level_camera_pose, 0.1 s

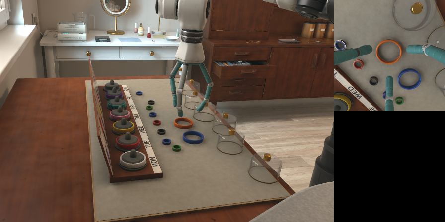R 78 373 890, 0 100 0, 63 0 -78, 70, tips 0 -42 200, 36 21 199, -36 21 200. Base. Camera 438, 2 40 92, 100 -6 0
R519593472500600500563500422070t500500500i500500500m500500500 B500500500

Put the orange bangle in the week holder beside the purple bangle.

R519595472500600500563500423070
